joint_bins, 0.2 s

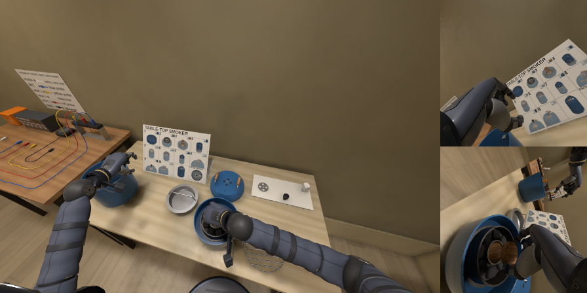R joints 26 23 -73 113 10 -58 -8, 390 53 113, 45 -8 -89, 17 98 0, 31, tips 15 15 124, 15 77 125, 6 45 63, -10 43 56, -22 42 50. L joints -9 26 27 113 48 -43 -18, 521 437 260, 58 -1 -82, -82 0 -58, 25, tips 15 -19 124, 15 -74 125, 6 -43 74, -10 -40 66, -21 -39 59. Torso joints 804. Base. Head 6 43. Camera 133 10 761, 73 7 -68, 10 -99 0

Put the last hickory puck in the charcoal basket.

124 126 126 118 123 137 128 40 128 128 128 128 128 128 128 128 128 128 128 128 128 128 128 128 128 128 127 129 128 128 66 128 128 128 128 128 128 128 128 128 128 128 128 128 128 128 128 128 128 128 128 128
